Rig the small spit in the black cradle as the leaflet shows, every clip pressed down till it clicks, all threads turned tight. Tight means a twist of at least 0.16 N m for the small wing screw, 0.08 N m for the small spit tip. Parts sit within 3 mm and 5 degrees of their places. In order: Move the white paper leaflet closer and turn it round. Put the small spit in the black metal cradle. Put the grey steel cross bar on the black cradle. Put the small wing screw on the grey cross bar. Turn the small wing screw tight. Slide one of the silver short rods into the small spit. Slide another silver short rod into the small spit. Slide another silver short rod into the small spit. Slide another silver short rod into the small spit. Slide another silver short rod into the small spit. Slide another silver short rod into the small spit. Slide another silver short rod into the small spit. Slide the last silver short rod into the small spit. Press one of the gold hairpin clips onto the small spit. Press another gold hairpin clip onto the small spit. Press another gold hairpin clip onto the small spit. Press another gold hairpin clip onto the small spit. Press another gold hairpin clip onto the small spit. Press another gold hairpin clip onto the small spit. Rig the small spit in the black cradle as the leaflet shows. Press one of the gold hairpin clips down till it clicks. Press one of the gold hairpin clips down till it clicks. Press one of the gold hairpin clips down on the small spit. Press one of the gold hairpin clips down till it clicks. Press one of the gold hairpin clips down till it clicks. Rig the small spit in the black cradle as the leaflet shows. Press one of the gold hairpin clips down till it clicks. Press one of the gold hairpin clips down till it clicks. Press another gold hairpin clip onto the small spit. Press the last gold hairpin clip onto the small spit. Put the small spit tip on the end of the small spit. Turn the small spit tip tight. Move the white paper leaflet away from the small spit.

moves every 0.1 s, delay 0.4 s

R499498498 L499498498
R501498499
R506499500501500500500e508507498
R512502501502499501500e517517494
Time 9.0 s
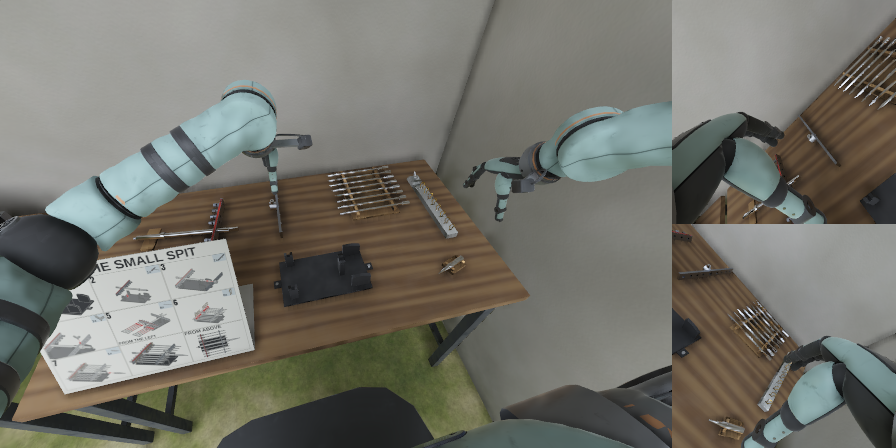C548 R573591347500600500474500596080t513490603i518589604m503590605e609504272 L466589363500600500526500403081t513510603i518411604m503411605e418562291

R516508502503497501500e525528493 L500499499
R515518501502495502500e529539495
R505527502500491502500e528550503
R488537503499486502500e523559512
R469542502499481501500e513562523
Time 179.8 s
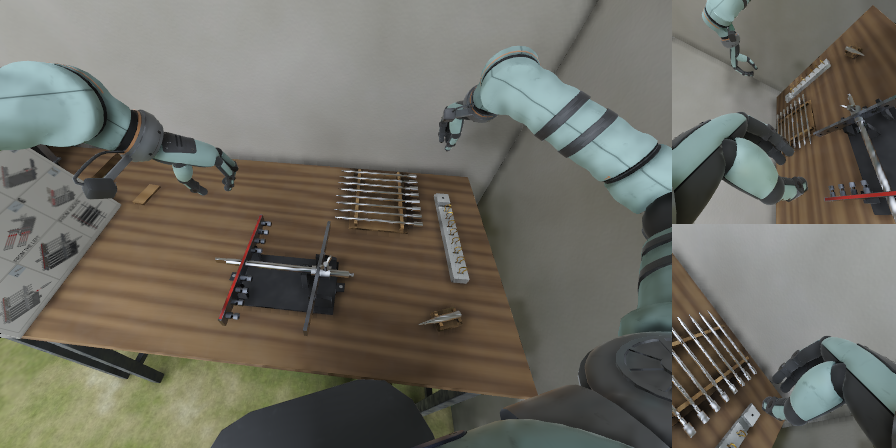C550 R563585380503600505495496600016t513525604i518554605m503554605e611560300 L450578332495598521408503460026t512480604i518441605m503441605e384524260

B518552504
B520556504
B520557505
B519555505
B517550504
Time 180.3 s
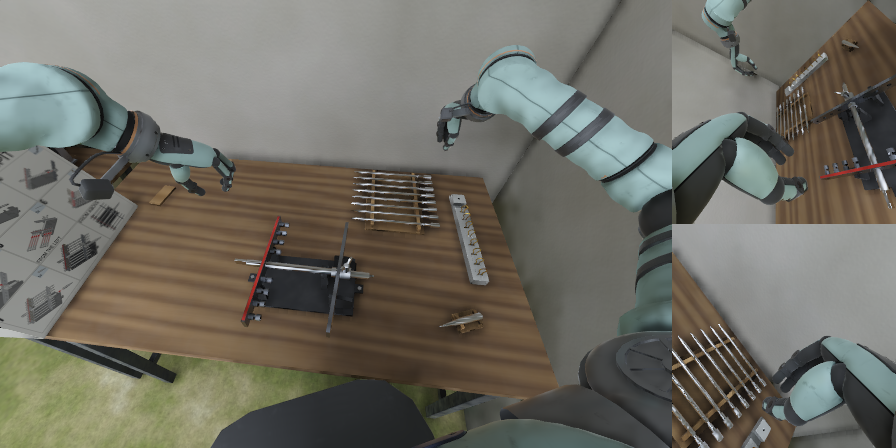C550 R561585381503600505495495600016t513525604i518554605m503554605e608560301 L448578332494598521408503460026t512480604i518441605m503441605e381524260

B515543504
B511533503
B507521502
L506497499 B503509501
hold
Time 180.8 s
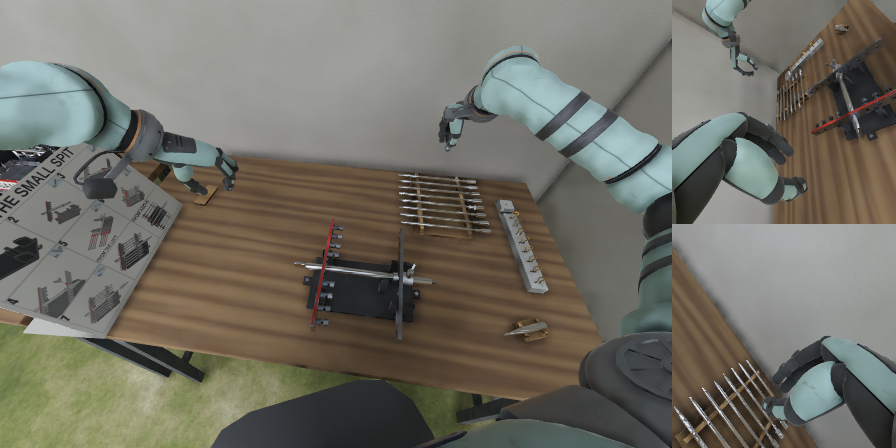C550 R563585380503600505495496600016t513525604i518554605m503554605e612560300 L450578332495598521408504460026t512480604i518441605m503441605e385524260

hold
hold
R497498500500500500500
hold
hold
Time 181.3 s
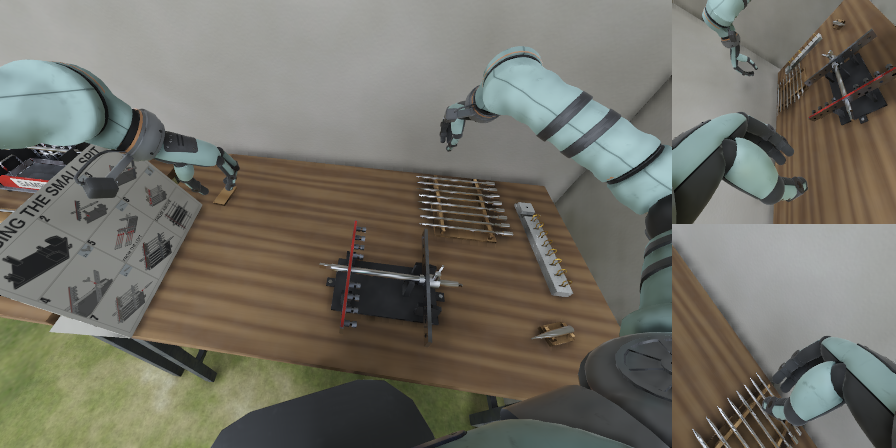C550 R564585380503600505495496600016t513525604i518554605m503554605e613560299 L451578332495598521408504460026t512480604i518441605m503441605e386523261

R499498498
hold
hold
hold
R499501499 L499502499e499510503
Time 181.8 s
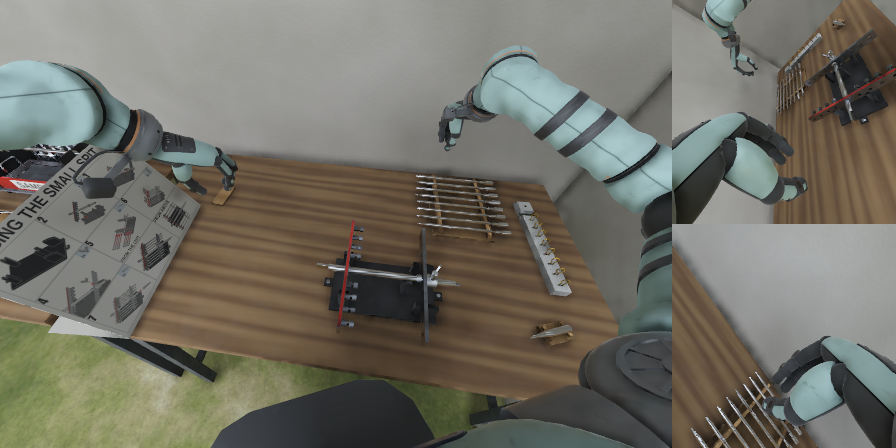C550 R563585381503600505495496600016t513525604i518554605m503554605e611560300 L450578332495598520408504460026t512480604i518441605m503441605e385524260

R498507499e500506502 L498508499e496520503
R498513499e501510502 L499513499e495527504
R499517500e501515503 L499518500e495532505
R500522500e501519503 L500522500e495535505
R500525499499500500500e502520502 L500525499499500500500e495536506
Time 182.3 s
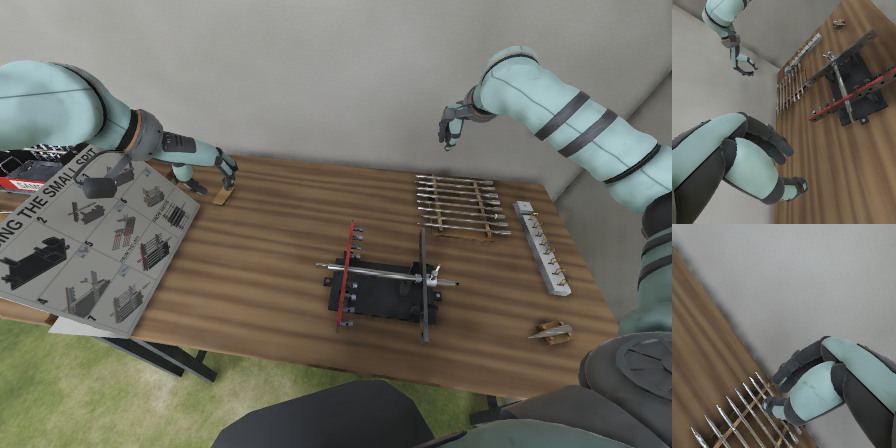C550 R563585380503600505495496600016t513525604i518554605m503554605e610560300 L450578332495598521408503460026t512480604i518441605m503441605e384525261

R500521498e502518503 L500521499e496531505
R500519498e502518503 L500520499e496529505
R500520499e502519503 L499521498e495530505
R499520499e501519504 L499520498e495530505
R499519499e501519503 L499520499e496528505
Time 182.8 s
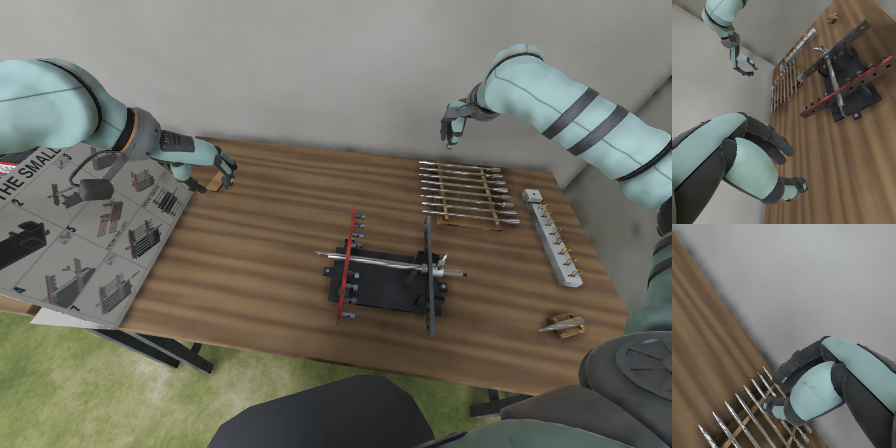C552 R564587377503600504495496600016t513525604i518554605m503554605e613557297 L451579329495598520408503460026t512480604i518441605m503441605e382532259

R500516499e501516503 L500516499e497523505
R500516498e502515503 L500516499e497523505
R500518498e501517504 L500518498e496527506
R500518499e501517504 L500518499e496527506
R499517499e501515504 L500517499e496525506
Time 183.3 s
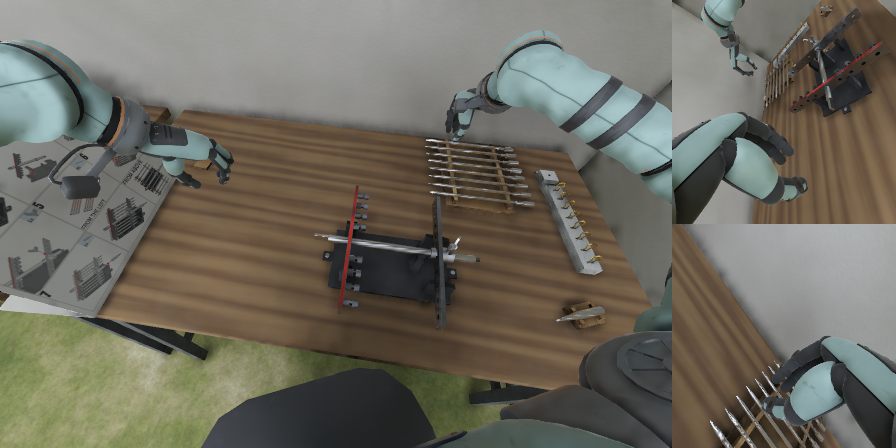C555 R566586371503600503495497600016t513525604i518554605m503554605e616554291 L453578323495598520408503461026t512480604i518441605m503441605e381534255

R500518499e501516503 L500519498e496527506
R500515498e501514503 L499516499e496525505
R500513498e501512503 L500514498e496522505
R500515498e501513503 L500516498e496525506
R500513498e501512502 L500514498e496525506
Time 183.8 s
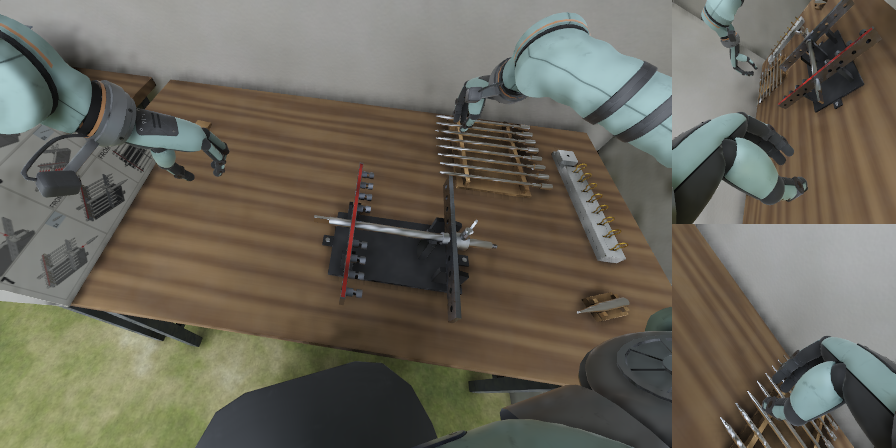C558 R568583364503600504495497600016t513525604i518554605m503554605e620548285 L455575316495598520408503461026t512480604i518441605m503441605e380534252

R500508498501500500500e501508502 L500509498501500500500e496521506
R500503498e500505501 L500503498e497516505
R500498498 Le499509503
L500497498
hold
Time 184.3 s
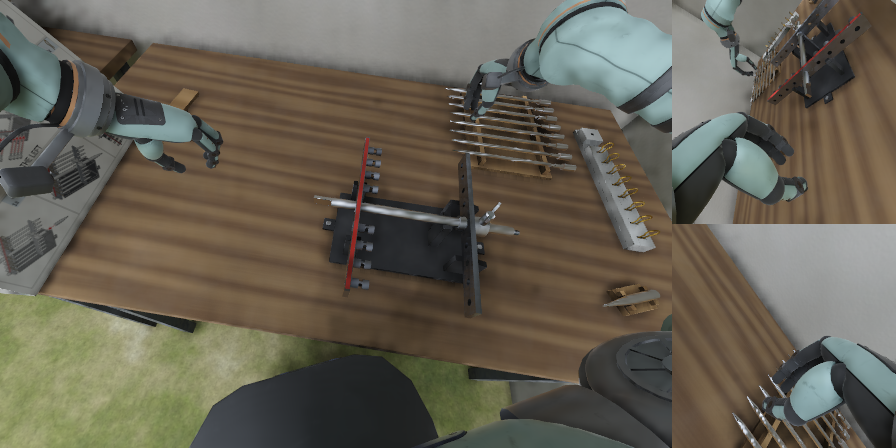C561 R570579356503600504496496600016t513525604i518554605m503554605e623541278 L457572309495598520408503461026t512480604i518441605m503441605e380534248

hold
hold
R500500501
R505499506500501500500
R515498517500502501500e498505505
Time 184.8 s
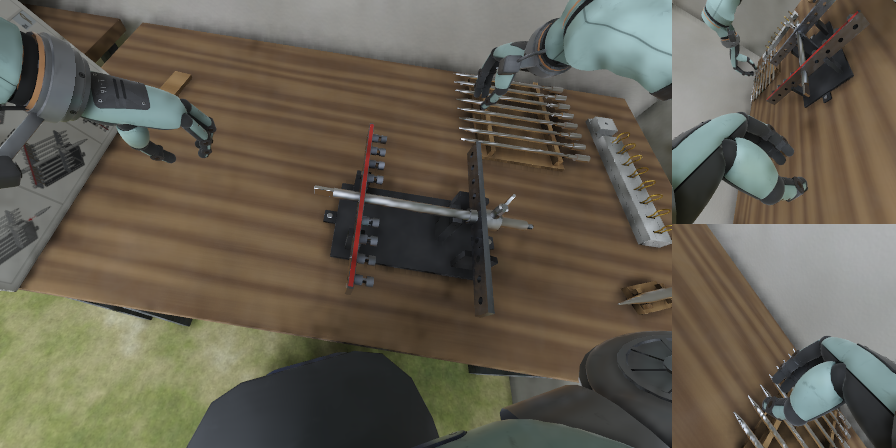C562 R571574353503600505496495600016t513525604i518554605m503554605e624536275 L458567306495598521408503461026t512480604i518441605m503441605e380533247

R527499529500504501500e496506508
R538500537500505501500e493509513
R547501541501505501500e492508514
R554501541502506499500e490505516
R557500536503507498500e489503517
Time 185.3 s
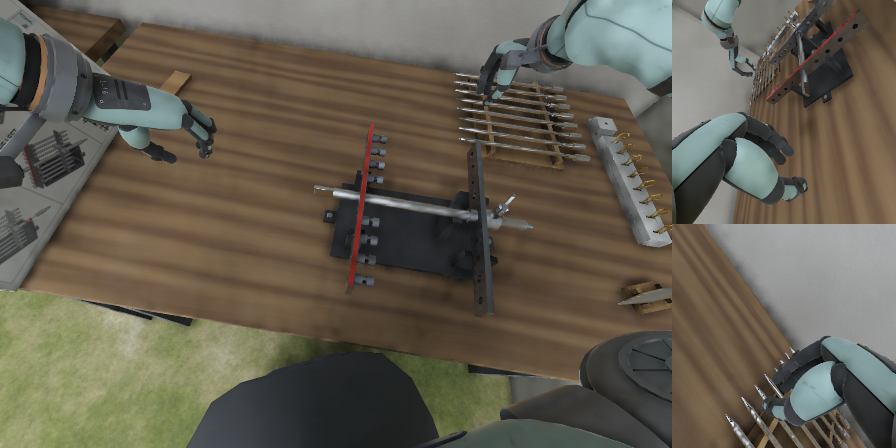C562 R574574358502600504497496600016t513525604i518554605m503554605e624537276 L458567307495598521408503461026t512480604i518441605m503441605e380533247

R554500528503506497500e490505514
R548500520503505496500e490504514
R537500513503504496500e492503511
R522498506502503497500e495501506
R508498501
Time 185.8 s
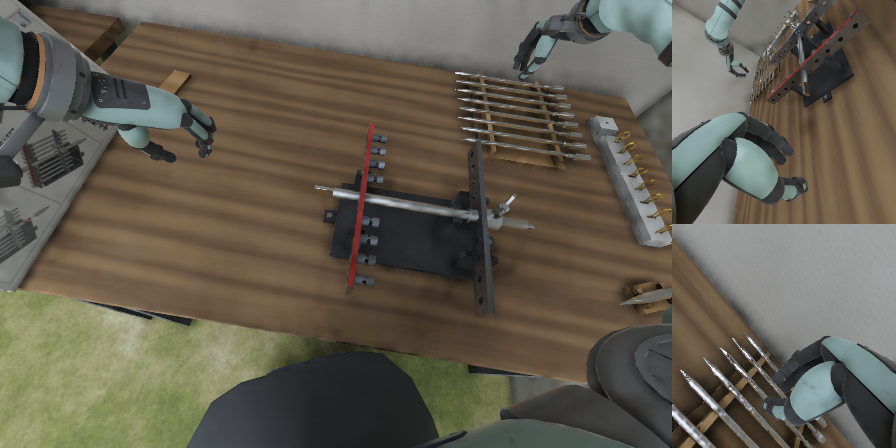C562 R600575379502600505508495600016t513525604i518554605m503554605e619539282 L458567306495598521408503461026t512480604i518441605m503441605e380533246

R501498500
hold
hold
R500504498 L496502503505498495500
R499512499 L492504508510497491500
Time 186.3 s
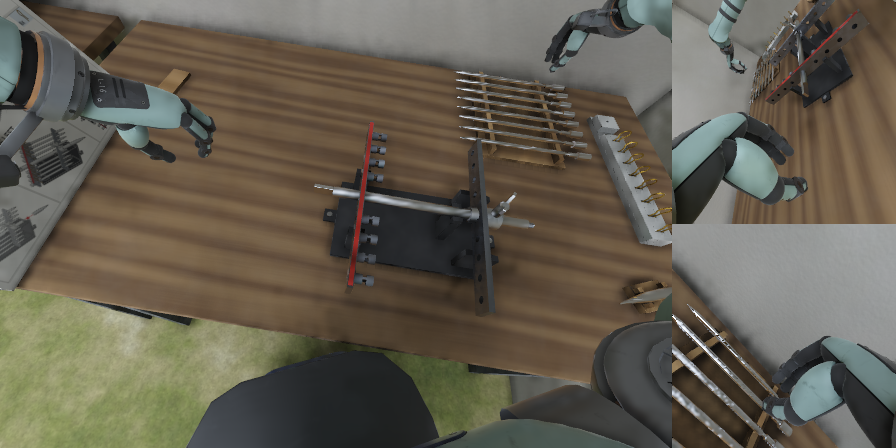C562 R617575386506600507514492599016t513525604i518554605m503554605e617538286 L458566306495598520408503461026t512480604i518441605m503441605e380532246

R498523499501500500500 L489505510512497489500
R499530498 L490504509512496490500
R500525498 L494502505508497494500
R500516498
R500507498
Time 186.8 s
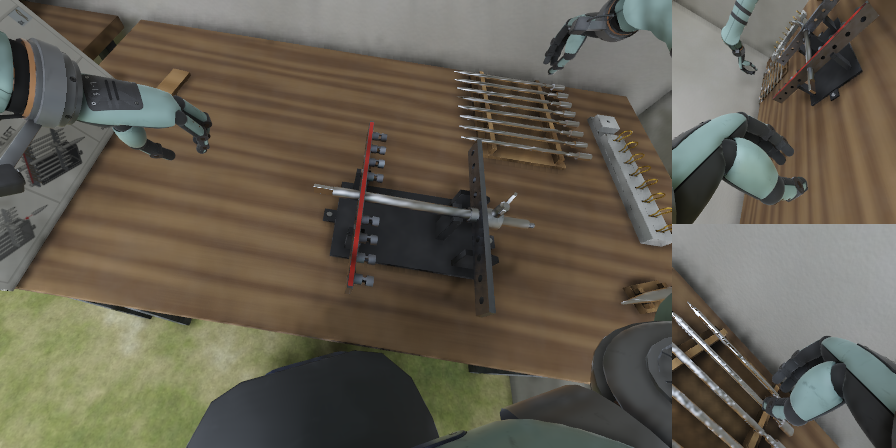C562 R617578386507600508514492599016t513525604i518554605m503554605e617539286 L456567308501596528409512460026t512480604i518441605m503441605e377535243

hold
R499498499
hold
hold
hold
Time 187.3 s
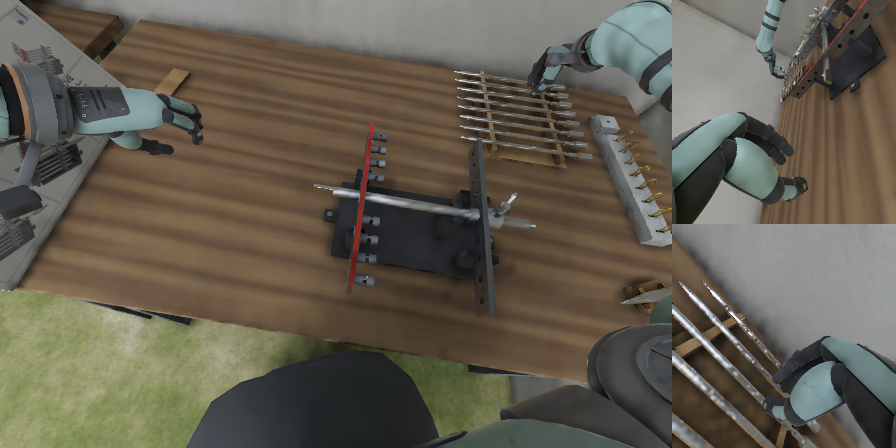C562 R617590386506599508514491599016t513525604i518554605m503554605e618544285 L454569312509592539413526459026t512480604i518441605m503441605e375540237

R499500499
R499502499500501500500
R500506499
R500509500
R500510500
R499509500
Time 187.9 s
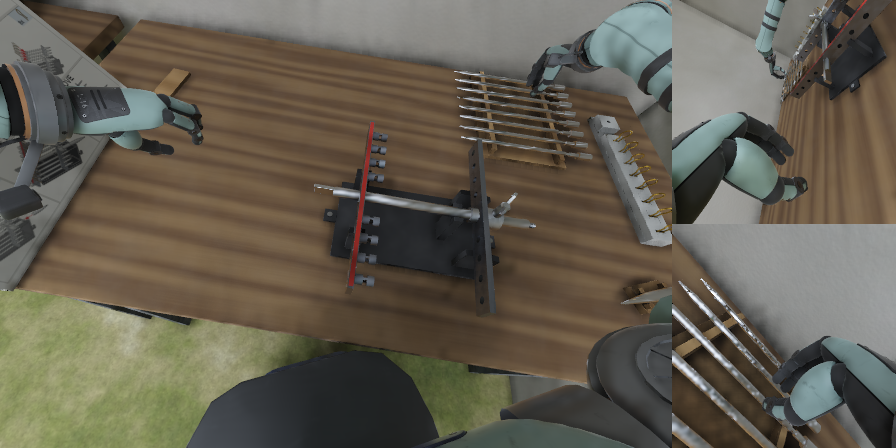C562 R617590386506599508514491599016t513525604i518554605m503554605e617544285 L454569312509592539413526459026t512480604i518441605m503441605e375540238

R499507499
R500503499500500500500
R500500499
hold
hold
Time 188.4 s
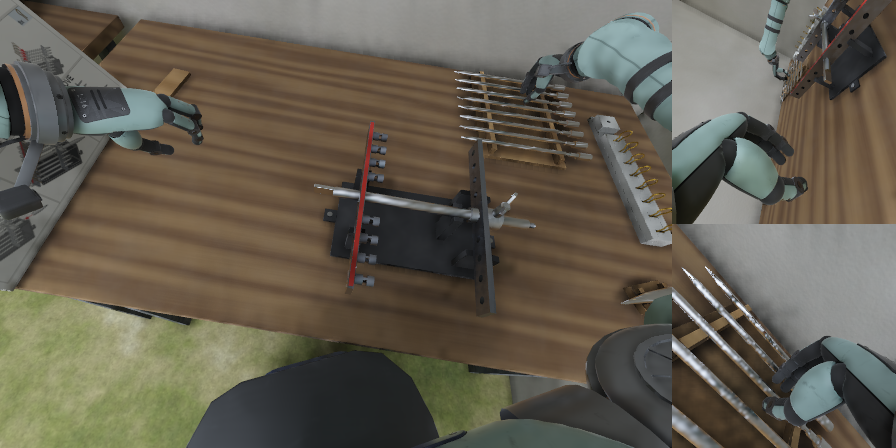C562 R617596387506599508515491599016t513525604i518554605m503554605e617547286 L454569312509592539413526459026t512480604i518441605m503441605e375540238

Rt500504500i500496500m500495500
hold
Ri500496500m500495500
Rt500504500i500495500m500494500
Rm500494500
Rt500503500i500495500m500494499
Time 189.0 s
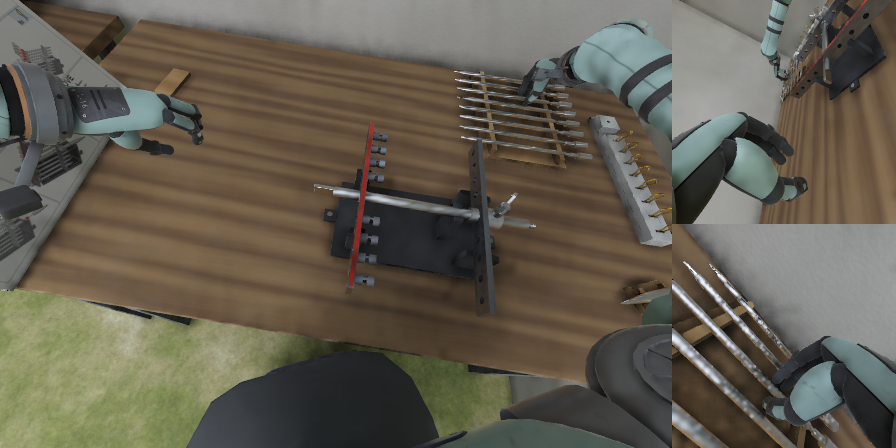C562 R618597387506599508515491599015t513525604i518553605m503553605e616547286 L454569312509592539413526458026t512480604i518441605m503441605e375540238

Rt500499500i500495500m500500499
Ri500495500
Rt500505499i500498499m501496499
Rt501508498i500497498m501495499
hold
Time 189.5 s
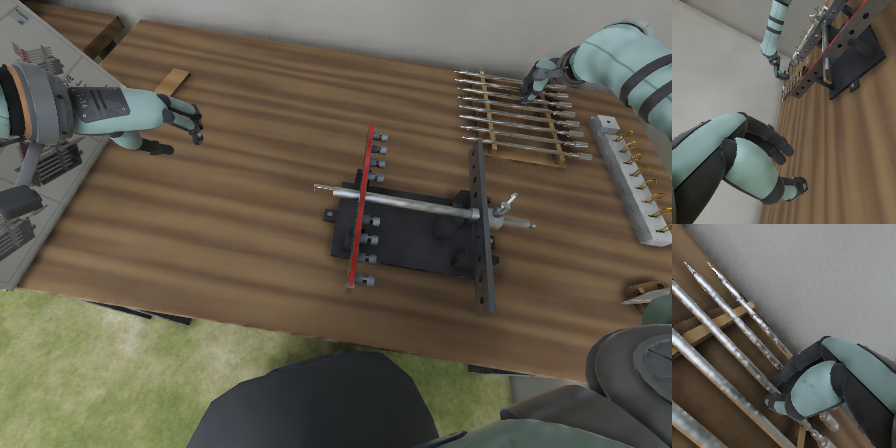C562 R618597387506599508515491599005t513529605i518547605m503546606e616547286 L454569312509592539413526458026t512480604i518441605m503441605e375540238

Ri499496498
hold
hold
Rm500495498
hold
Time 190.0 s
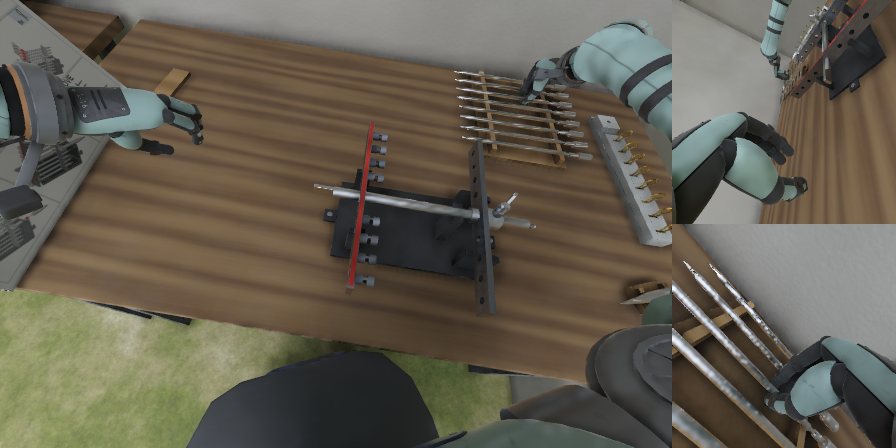C562 R618597387506599508515491599004t513529604i518546605m504546606e616547286 L454569311509592539413526459026t512480604i518441605m503441605e375540238

R499497498
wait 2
R499494498
R499491498
R499484498i500497499
R498476497500499500500t500506498
R494467497499496500500m500496498
R489460496499494500500
R485457495499491500500
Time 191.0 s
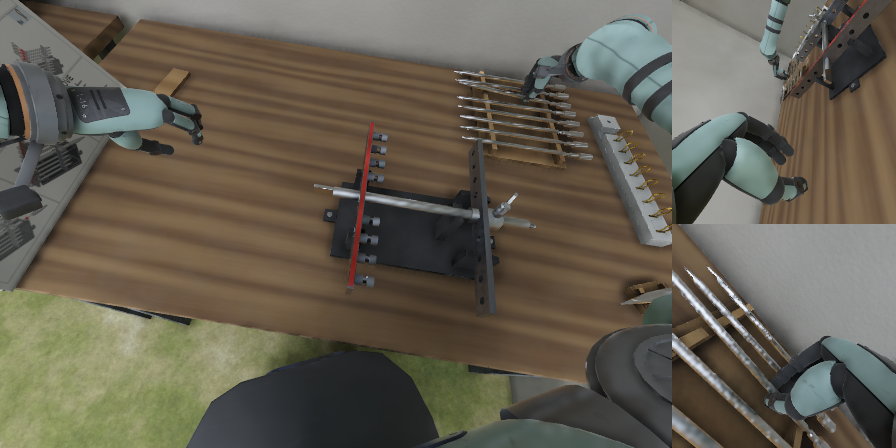C562 R617595387506599508515491599004t513529605i517546605m503546606e617547286 L454569311509592539413526458026t512480604i518441605m503441605e375539237

R480457494498488500500
R472466491498484499500
R465476489498480498500
R458487488497476498500
R453494487496473498500e493501508
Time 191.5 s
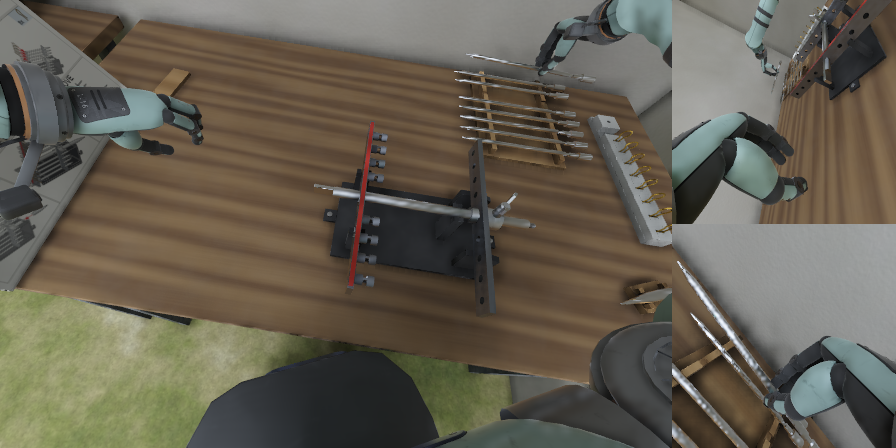C562 R612576385505600507503493600004t514529604i517546605m503544606e617540285 L454569311509592539413526458026t512480604i518441605m503441605e375540238

R451498486496471497500e491502511
R451498486496471497500
R451500486496471498500
R450499486496471498500
R451499486496472497500
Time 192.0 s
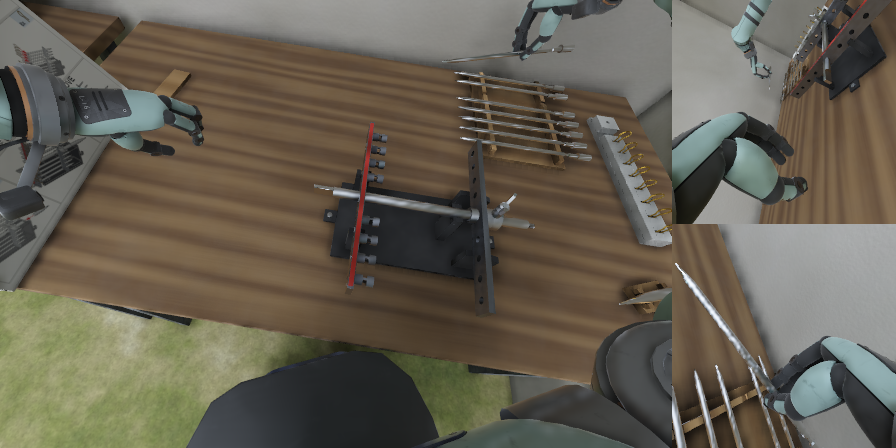C562 R591568380508600504460499592004t514529604i517546605m503544606e616538287 L454569312509592539413526458026t512480604i518441605m503441605e375540238

R451498486496472497500 L500498498
R451498485496471498500t499505499i500497499
R451498485497471498500
R452498486498472497500
R452498486499472497500
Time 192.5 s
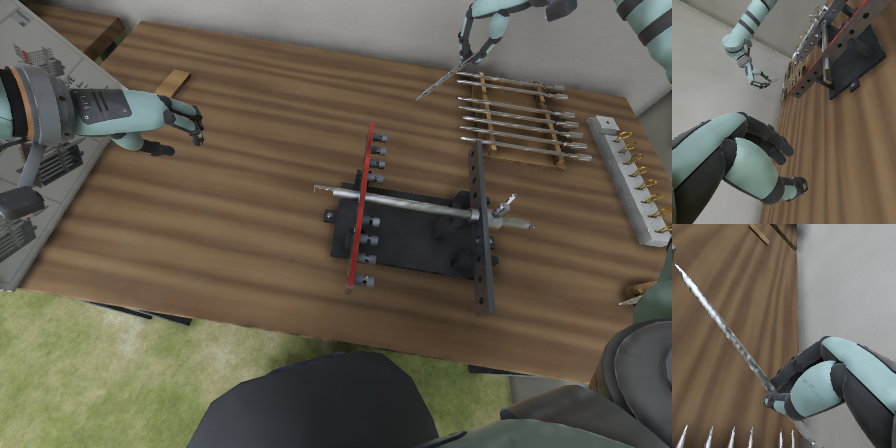C562 R564568372512599502418509557004t514529604i517546605m503544606e609540294 L454569312509592539413526458026t512480604i518441605m503441605e375540238

R453498485500472496500
R454498485501472496500
R454498486502472497500
R454498485502473497500
R455498485503473496500
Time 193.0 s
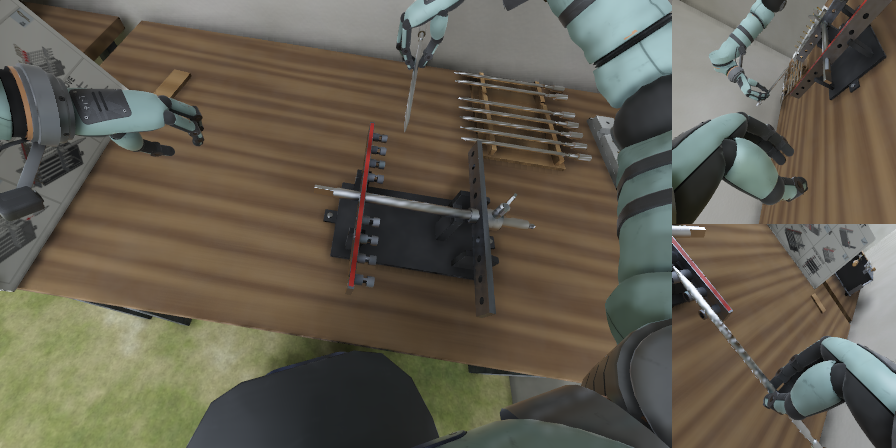C562 R537568365516598506401516505004t513528605i518546605m503544606e594543305 L454569312509592539413526458026t512480604i518441605m503441605e375540237

R455498485503472496500
R455498485502472497500
R455498485503472497500
R456498485503472497500
R456498486503472496500
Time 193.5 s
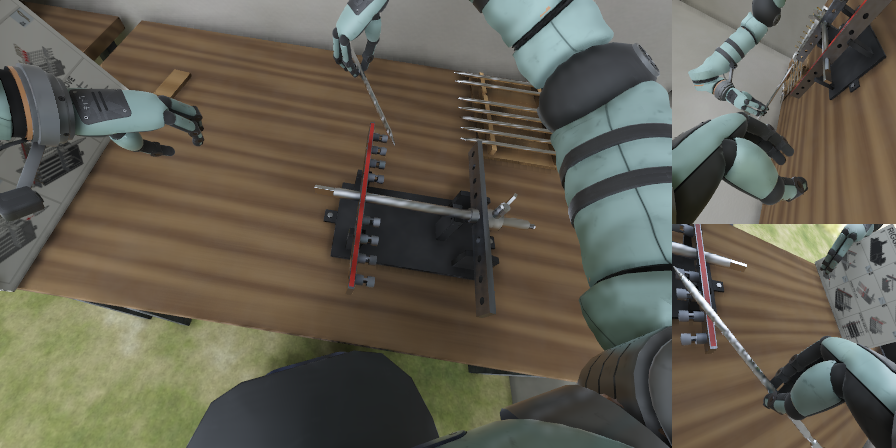C562 R512568357517597520414525454004t513529605i518546605m503544606e574542312 L454569311509592539413526458026t512480604i518441605m503441605e375540237

R457500486503473496500
R460502486503475497500t498506498
R465509487503479498500
R471516489503483499500
R482522491502488499500
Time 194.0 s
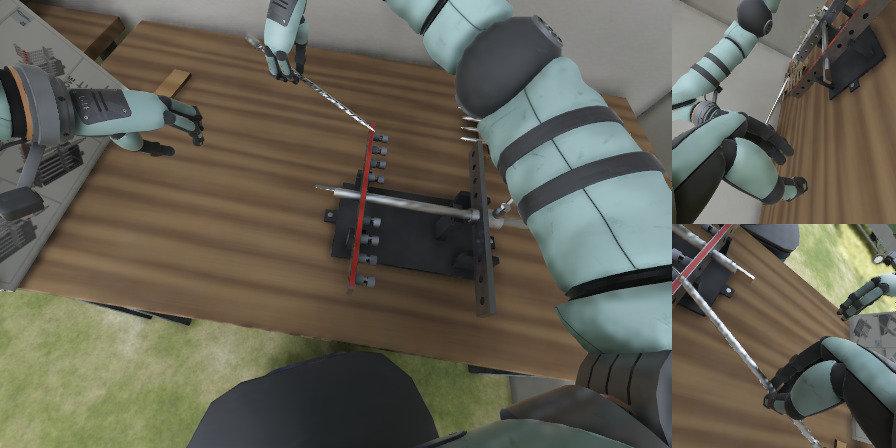C562 R486568350510594532453532418004t513529605i518546605m503544606e547539313 L454569311509592539413526458026t512480604i518441605m503441605e375540237

R493524493501493500500
R504521494501496501500
R512515494501498500500
R513509495
R510503497
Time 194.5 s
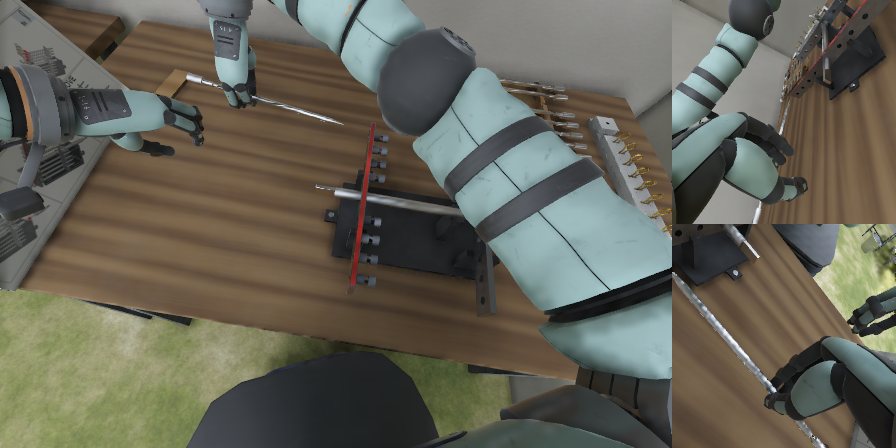C562 R470577345502593537484537409004t512529605i518546605m503545606e526540306 L454569311509592539413526458026t512480604i518441605m503441605e376540238

R506500498
hold
hold
hold
hold
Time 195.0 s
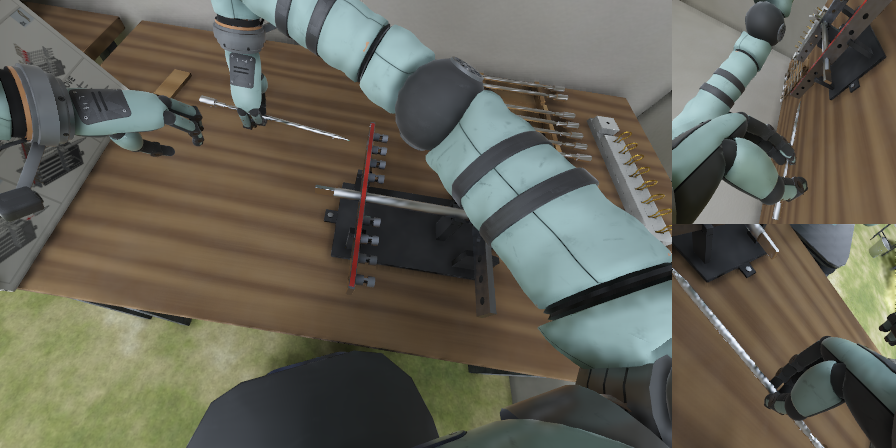C562 R474584344500592538486538409004t512529605i518546605m503545606e532547309 L454569311509592539413526459026t512480604i518441605m503441605e375540237

hold
R503498499
hold
hold
hold
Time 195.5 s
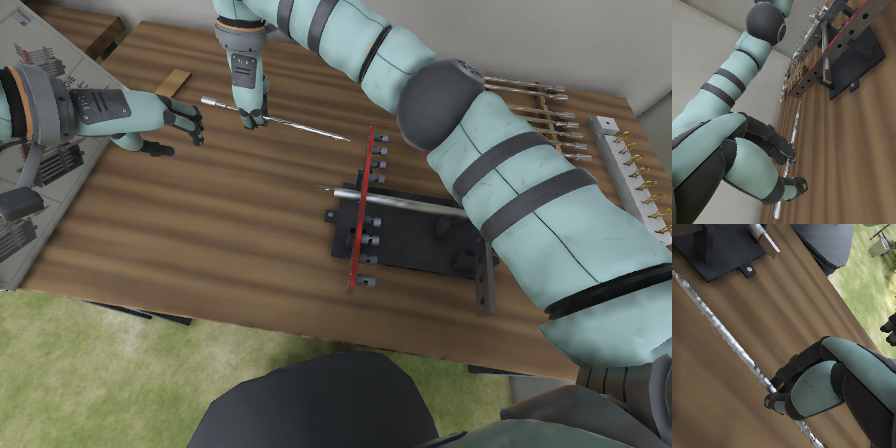C562 R474584344501593538486538408004t512529605i518546605m503545606e533547309 L454569311509592539413526458026t512480604i518441605m503441605e376540237

R504498497500499500500
R507498497500498499500
R510498496499496497500
R512499495499495496500
R510499496499496497500
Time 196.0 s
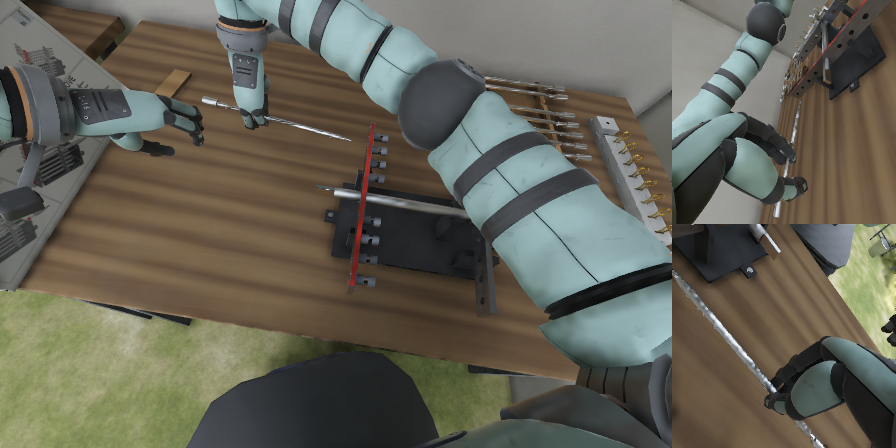C562 R474584344501593538486538408004t512529605i518546605m503545606e533548309 L454569311509592539413526459026t512480604i518441605m503441605e376540237

R508498497t500505498
R505497498500499499500
hold
hold
R502498499
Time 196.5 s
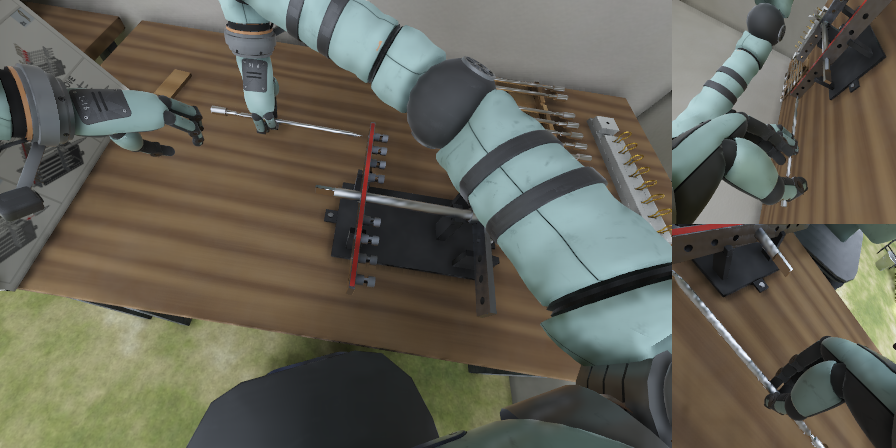C562 R479585342503593537494537407004t512529605i518546605m503545606e536548310 L454569311509592539413526459026t512480604i518441605m503441605e376540238

R504498499
R507498498500499500500
R508498498
R507498498
R505498498
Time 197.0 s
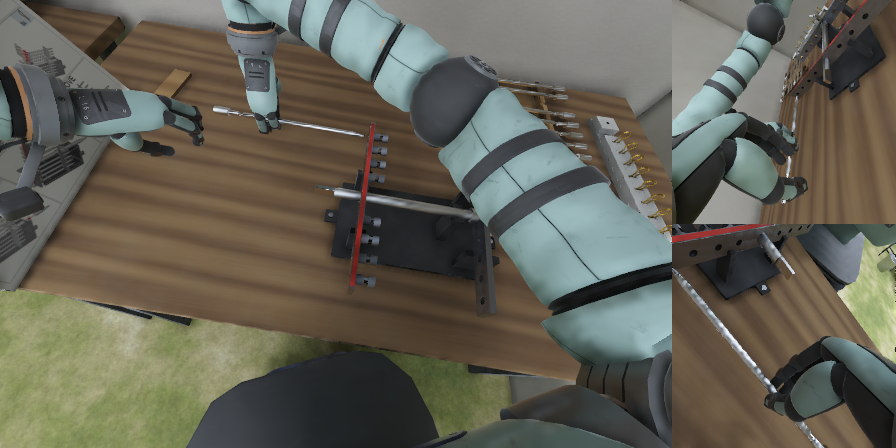C562 R480585342503593537495537407004t513529604i518546605m503545606e537547310 L454569311509592539413526458026t512480604i518441605m503441605e376540237

hold
hold
R503498499t500507499
R505498499t500509498i500496498m500496498
R509498498
